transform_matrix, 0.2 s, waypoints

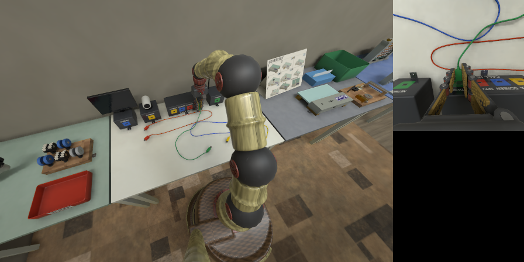R 668 14 56, -2 0 -100, -13 99 0, 18. Base. Camera 46 176 744, 53 -12 -84, -22 -98 0
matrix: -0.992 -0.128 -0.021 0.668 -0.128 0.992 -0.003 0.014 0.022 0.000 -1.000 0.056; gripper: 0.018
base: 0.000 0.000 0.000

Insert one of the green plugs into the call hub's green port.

matrix: -0.992 -0.120 -0.022 0.676 -0.120 0.993 -0.005 0.016 0.023 -0.002 -1.000 0.056; gripper: 0.008
